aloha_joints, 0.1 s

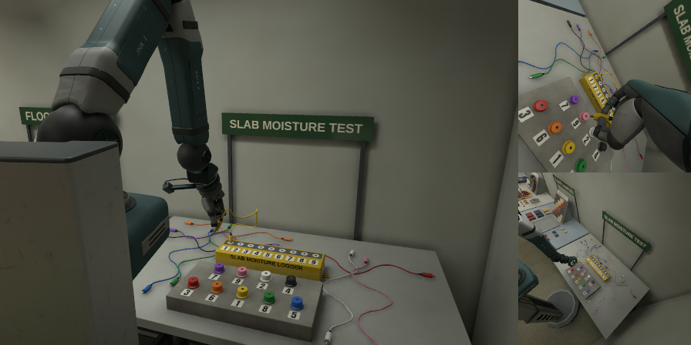R joints 20 30 143 -27 -24, 416 -130 226, -10 -23 -97, 99 -1 -10, 2, tips 18 33 108, 19 56 110, 7 45 63. Torso joints 881. Base. Camera -420 -315 597, 96 9 -25, 9 -100 0
[0.350, 0.522, 2.499, -0.463, -0.427, 0.02, 0.018, 0.033, 0.108, 0.019, 0.056, 0.110, 0.007, 0.045, 0.063, 0.881, 0.000, 0.000, 0.000]

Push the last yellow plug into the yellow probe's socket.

[0.485, 0.550, 2.500, -0.472, -0.679, 0.00, 0.021, 0.060, 0.088, 0.024, 0.031, 0.088, 0.007, 0.045, 0.063, 0.881, 0.000, 0.000, 0.000]
